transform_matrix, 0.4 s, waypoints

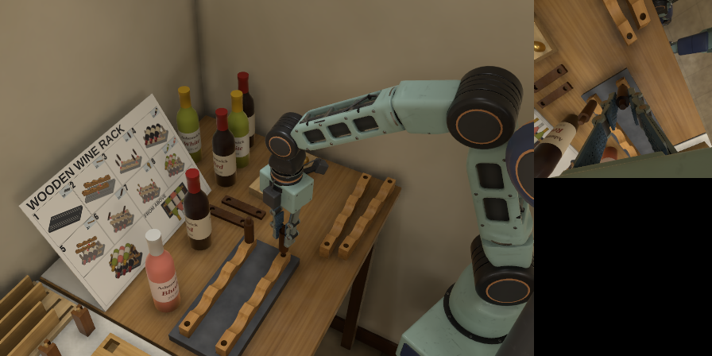R 416 186 126, 0 0 -100, -100 -8 0, 21. Base. Camera -145 724 1070, 53 -47 -71, -65 -76 0
matrix: 0.076 -0.997 0.003 0.416 -0.997 -0.076 -0.002 0.186 0.002 -0.003 -1.000 0.126; gripper: 0.021
base: 0.000 0.000 0.000

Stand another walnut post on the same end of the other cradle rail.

matrix: 0.073 -0.997 0.006 0.417 -0.997 -0.073 0.001 0.187 0.000 -0.006 -1.000 0.120; gripper: 0.013
